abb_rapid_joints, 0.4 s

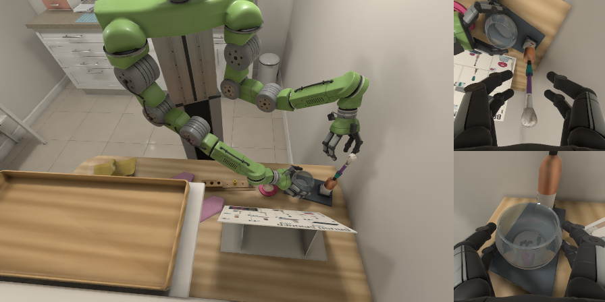R joints -44 13 49 10 76 -36 19, 482 354 847, 21 86 -46, 97 -24 0, 108, tips 19 -62 146, 18 62 147, -18 60 147, -18 -61 146. L joints 40 -12 88 51 70 -136 -76, 498 449 1059, 43 -4 -90, 11 99 1, 55, tips 18 36 146, 18 -35 147, -18 -36 147, -18 36 147. Torso joints 717. Base. Camera 795 -89 1706, -57 16 -81, 31 95 -3
T_ROB_R: MoveAbsJ [-43.9,12.6,49.3,10.1,75.9,-36.0,19.5], vmax, fine, tool0;
T_ROB_R: g_MoveTo 107.6;
T_ROB_R: Set_thumb [18.9,-62.0,146.1];
T_ROB_R: Set_index [18.4,61.6,146.8];
T_ROB_R: Set_middle [-18.4,60.3,146.7];
T_ROB_R: Set_ring [-18.4,-60.6,146.3];
T_ROB_L: MoveAbsJ [40.1,-12.3,88.5,50.7,70.2,-136.3,-76.4], vmax, fine, tool0;
T_ROB_L: g_MoveTo 55.5;
T_ROB_L: Set_thumb [18.1,36.0,146.4];
T_ROB_L: Set_index [18.4,-35.4,146.9];
T_ROB_L: Set_middle [-18.4,-35.6,146.7];
T_ROB_L: Set_ring [-18.4,35.6,146.6];
Set_torso [716.7];
Set_base [0.0,0.0,0.0];

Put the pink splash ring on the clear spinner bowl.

T_ROB_R: MoveAbsJ [-44.0,12.0,50.5,9.9,75.4,-36.1,20.2], vmax, fine, tool0;
T_ROB_R: g_MoveTo 106.5;
T_ROB_R: Set_thumb [18.9,-61.0,146.1];
T_ROB_R: Set_index [18.4,61.3,146.8];
T_ROB_R: Set_middle [-18.4,60.9,146.6];
T_ROB_R: Set_ring [-18.4,-61.1,146.2];
T_ROB_L: g_MoveTo 55.9;
T_ROB_L: Set_thumb [18.1,36.2,146.4];
T_ROB_L: Set_index [18.4,-35.8,147.0];
T_ROB_L: Set_middle [-18.4,-36.0,146.8];
Set_base [-0.1,-0.1,0.0];
